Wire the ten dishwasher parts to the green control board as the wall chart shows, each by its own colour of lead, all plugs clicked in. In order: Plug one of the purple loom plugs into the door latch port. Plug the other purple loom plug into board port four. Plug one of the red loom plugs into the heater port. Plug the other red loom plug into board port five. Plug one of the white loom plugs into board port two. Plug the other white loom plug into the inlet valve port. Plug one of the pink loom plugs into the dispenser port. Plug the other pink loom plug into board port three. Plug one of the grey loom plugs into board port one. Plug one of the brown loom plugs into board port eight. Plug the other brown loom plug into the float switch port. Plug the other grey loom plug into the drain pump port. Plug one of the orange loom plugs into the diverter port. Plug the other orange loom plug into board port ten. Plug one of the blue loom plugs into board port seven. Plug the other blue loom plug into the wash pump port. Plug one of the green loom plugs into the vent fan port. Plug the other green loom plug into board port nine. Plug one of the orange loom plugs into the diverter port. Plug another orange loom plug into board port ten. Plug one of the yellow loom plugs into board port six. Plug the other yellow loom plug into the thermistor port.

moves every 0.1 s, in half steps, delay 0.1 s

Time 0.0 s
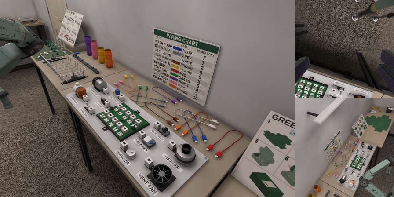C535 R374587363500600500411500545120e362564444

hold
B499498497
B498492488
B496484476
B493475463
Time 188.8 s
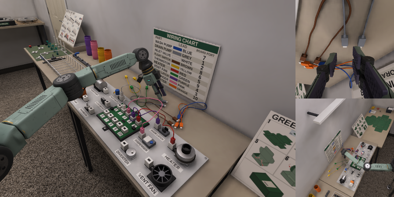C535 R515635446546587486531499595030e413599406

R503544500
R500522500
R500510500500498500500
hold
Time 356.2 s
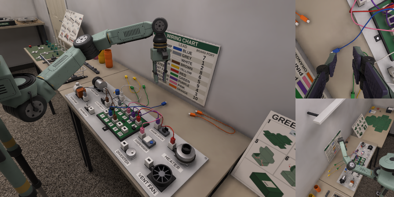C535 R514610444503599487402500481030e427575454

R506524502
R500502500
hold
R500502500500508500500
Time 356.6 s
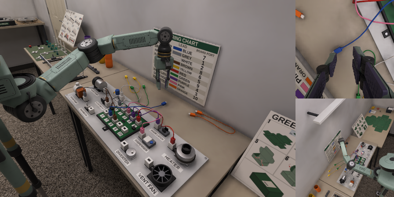C535 R516616445501600490402500482030e427576454

R500500500501544496500
R500500500501582490500
R500500500501606490500
R500502503504602490500
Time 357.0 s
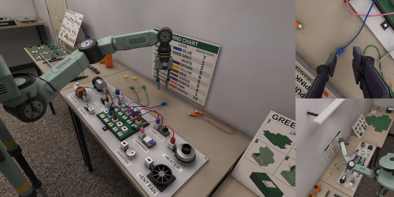C535 R516616445502599490401503512030e427577454

R505506504512572486500
R508514509519536482500
R509520511523518480500
R509522511524512479500
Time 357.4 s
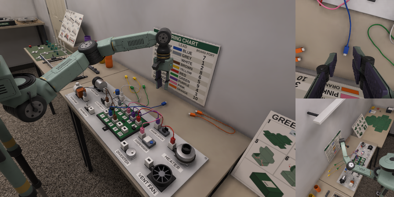C535 R517618446508600498421508561030e424579457

R508524509526512480500
R505526507526512480500
R503528503526512483500
R502534501526512483500
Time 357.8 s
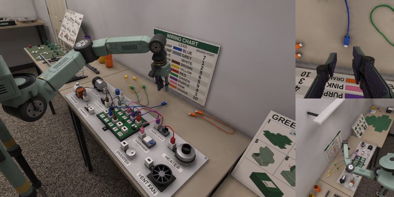C535 R518623448523596515428506569030e417578461

R502546501526512483500
R500558503526510483500
R502542501516506490500
R500516500
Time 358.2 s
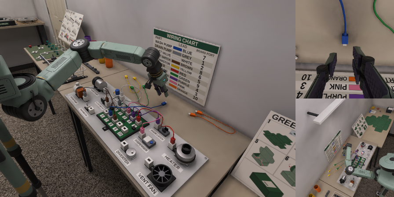C535 R518631448534590529434501575030e413579464

hold
R500500500500500500500
R500500500
R500506500
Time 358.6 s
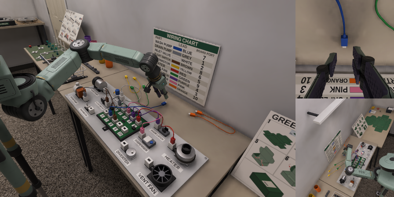C535 R519634448536588531435500576030e413580464

R500534500
R501564498
R501566498501502498500
R501544498
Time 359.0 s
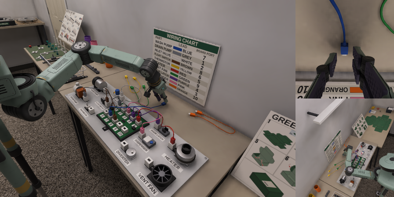C535 R519642448535588531435500576030e414583464

R500518500
R500506500
R500506500499500502470
hold
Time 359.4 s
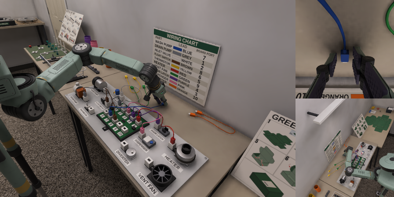C535 R519645448536588531435500576030e414585465

hold
hold
hold
hold
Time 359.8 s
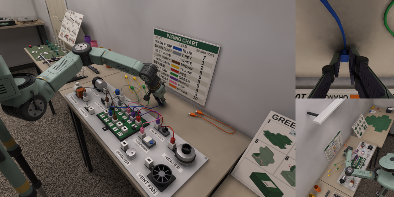C535 R519645448536588531435499576015e414585465

hold
hold
R501484498493500505500
R504446501487500515500
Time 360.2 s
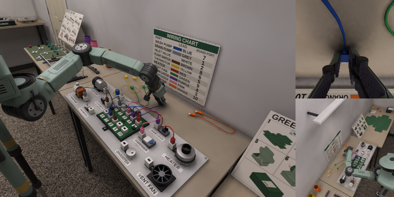C535 R519645448535589530435500576015e414585465

R503432503485500517500
R501454498491500511500
hold
hold
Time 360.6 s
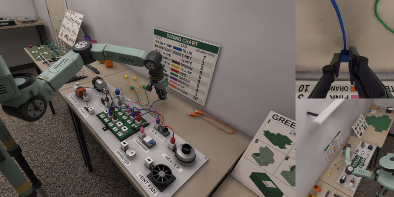C535 R519636448528593523435500576015e416581463

hold
hold
R499460502
R499418502
R500392500e505468486
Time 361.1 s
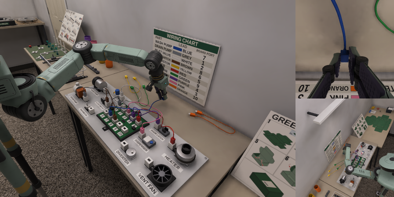C535 R519634448528593524435500576015e416580462

R501398498e512484486
R502402501e512478484
R500408500
R500438500
